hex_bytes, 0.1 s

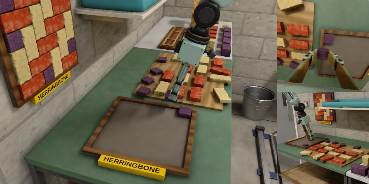R 158 515 857, -22 97 9, -32 2 -95, 51. Base. Camera 622, 0 52 85, 100 -1 0

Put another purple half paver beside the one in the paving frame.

8228468497FD8027EAC56800800800
